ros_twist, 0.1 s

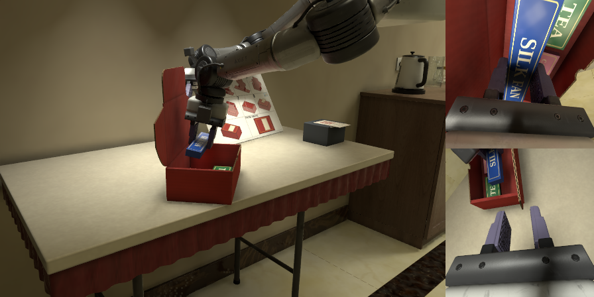R 540 -84 198, 21 74 -64, 96 -28 0, 31. L 542 135 117, 19 -5 -98, -94 28 -19, 35. Base. Camera 621 1006 338, -15 -95 -27, -99 15 1

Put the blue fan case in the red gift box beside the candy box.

right_twist: {linear: {x: 0.000, y: 0.000, z: 0.000}, angular: {x: 0.00, y: 0.00, z: 0.00}}
right_gripper: {position: 0.031}
left_twist: {linear: {x: 0.019, y: -0.012, z: -0.141}, angular: {x: 0.00, y: 0.00, z: 0.00}}
left_gripper: {position: 0.032}
cmd_vel: {linear: {x: 0.000, y: 0.000}, angular: {z: 0.00}}
